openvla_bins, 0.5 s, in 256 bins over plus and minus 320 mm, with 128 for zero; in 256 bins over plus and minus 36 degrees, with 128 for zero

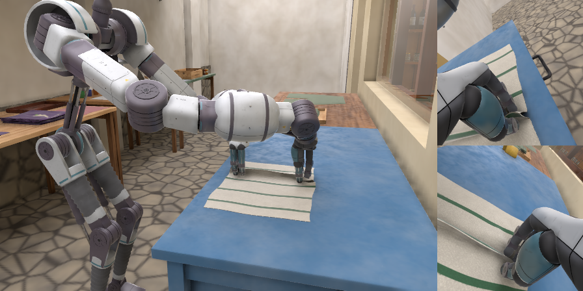R 277 102 1182, 2 96 28, 43 -26 86, 9, tips 23 42 153, 30 76 154, 6 67 155. L 69 84 1253, 2 96 29, 14 -29 95, 7, tips 21 -41 153, 29 -70 155, 6 -66 155. Base. Camera 1272, -2 -96 -28

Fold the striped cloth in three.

128 127 127 128 128 128 0 128 130 128 128 125 128 128 126 128 128 127 127 128 128 128 0 128 125 128 128 132 128 128 129 128 128 128 128
